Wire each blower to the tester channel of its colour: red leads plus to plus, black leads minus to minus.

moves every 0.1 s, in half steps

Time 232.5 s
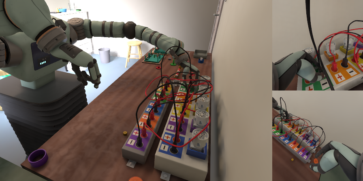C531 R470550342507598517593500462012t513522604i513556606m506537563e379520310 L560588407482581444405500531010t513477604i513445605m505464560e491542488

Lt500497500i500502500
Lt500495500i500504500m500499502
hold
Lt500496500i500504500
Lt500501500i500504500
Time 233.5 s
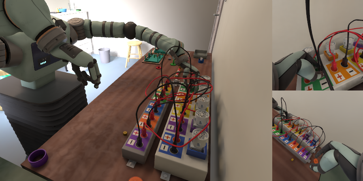C531 R470550342507598517593500462012t513522604i513556606m506537563e379520310 L560589407481581444405500531002t513472604i513452605m505463562e491542488

Lt505465481i507532479
Lm500500497
Lm500500497
hold
Lt505466481i507532479m500500497
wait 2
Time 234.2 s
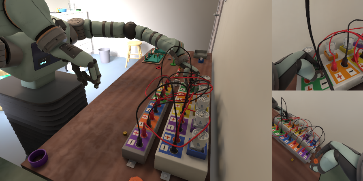C531 R470550342507598517593500462012t513522604i513556606m506537563e379520310 L560589407481581444405500531000t512471604i514453605m505463555e491542488

Lm500500498
hold
L497496505
hold
Lm500499498
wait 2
L497500505
L497504505
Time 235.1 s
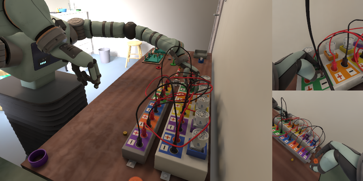C531 R470550342507598517593500462012t513522604i513556606m506537563e379520310 L560589407481581444405500531001t512471604i514453605m506462553e491542488

L497508505
L497512505
L497514505
L497516505
hold
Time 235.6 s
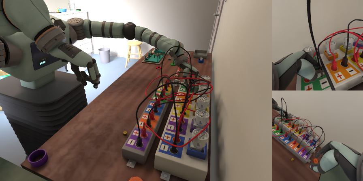C531 R469549342507598517593500462012t513522604i513556606m506537563e379520310 L560589407482581444405500531000t513470604i514453605m506462553e491543488

hold
L497518505
L497520505
L497520505
L497520505
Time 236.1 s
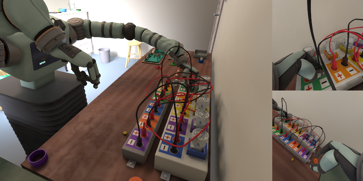C531 R469550342507598517593500462012t513522604i513556606m506537563e380520310 L560590407482581444405500531000t514470604i514453605m506462552e491544488

hold
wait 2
L497514505
L497508505t503471486i505528484m500500501
L497506505t501487495i502512494m500500503e500498494
L497502505t499503500i499496500m500500506
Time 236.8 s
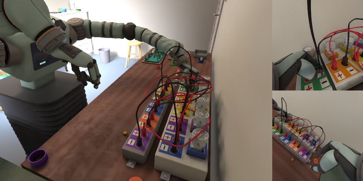C531 R470550342507598517593500462012t513522604i513556606m506537563e380520310 L560590407482581444405500531001t514471604i514452605m506463553e491543488

L497500505t499507501i499491500m500501506
L497498505t498508501i498491500m500501505
L497494503m499500504
L495488506t499502500i499498500m499500505
L499470517m499500505
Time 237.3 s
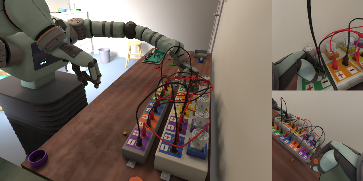C531 R470549342507598517593500462012t513522604i513556606m506537563e379520310 L560589408482581444405500531013t512478605i513443605m505464561e491542489

L501448533t500499500m500499505
L499428546
L492410557m500500501
L483402561507502496500m500500501
L471406557513504494500m500500499e486434544
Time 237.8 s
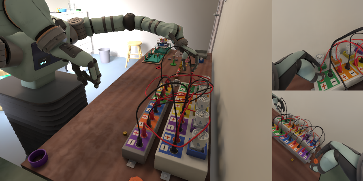C531 R470549342507598517593500462012t513522604i513556606m506537563e379520310 L559571420482582446405500531012t512478605i512443605m505463567e489531502

L459414552517504495500m500500498
L448424551521502494500
L434440553521504494500m500500498
L420452555521504494500m500500498
L412466555521504494500
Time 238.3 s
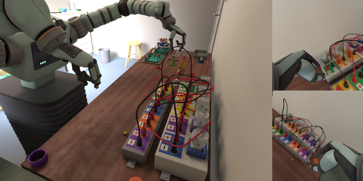C531 R470550342507598517593500462012t513522604i513556606m506537563e379520310 L544553435487591461406501534012t512478605i512443605m505463564e481514518

L407474553521504494500m500500498
L405482551522504496500
L406490549522504496500
L413496543520504496500
L425498535518504497500
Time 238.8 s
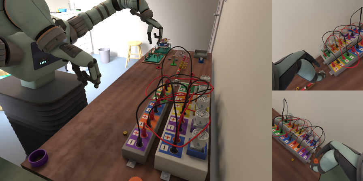C531 R470549342507598517593500462012t513522604i513556606m506537563e379520310 L520549449493598479407501536012t512478605i512444605m505463562e469509534

L456498521
L483498507
hold
L498498499502500499500
L498496501
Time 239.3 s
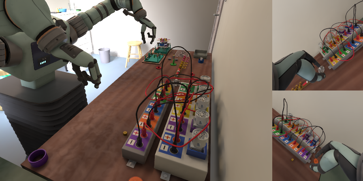C531 R470550342507598517593500462012t513522604i513556606m506537563e379520310 L514550451494598484407500537012t512478605i512444605m505463562e467508537

hold
hold
L498498501
hold
hold
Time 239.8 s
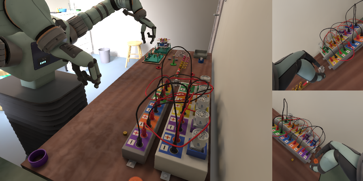C531 R470549342507598517593500462012t513522604i513556606m506537563e379520310 L514549451494599484407500537012t512478605i512444605m505463562e467508537

hold
hold
hold
hold
hold
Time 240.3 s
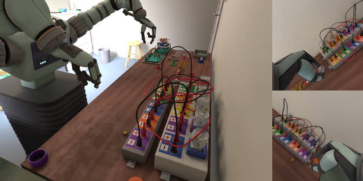C531 R470549342507598517593500462012t513522604i513556606m506537563e379520310 L514549451494599484407500537012t512478605i512444605m505463562e467508537

done
